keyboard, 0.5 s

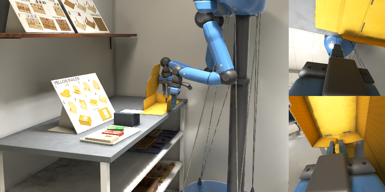R 157 415 2617, 3 100 -1, -96 3 29, 18. L 179 440 2278, -13 99 10, 28 -6 96, 0. Base. Camera 492, 0 16 99, 100 0 0

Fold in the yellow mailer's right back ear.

L> d7 f2 w20 j1
